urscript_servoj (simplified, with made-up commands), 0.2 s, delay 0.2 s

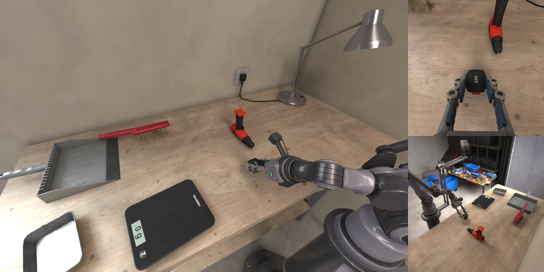R joints -45 -20 139 -38 62 -122, 300 117 51, 71 -5 -70, -7 -100 1, 37. Camera 74 440 494, 66 -35 -66, -47 -88 0
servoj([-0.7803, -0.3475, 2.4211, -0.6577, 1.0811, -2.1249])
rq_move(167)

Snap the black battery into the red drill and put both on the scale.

servoj([-0.5396, -0.5193, 2.0358, -0.5416, 0.9338, -2.3539])
rq_move(190)
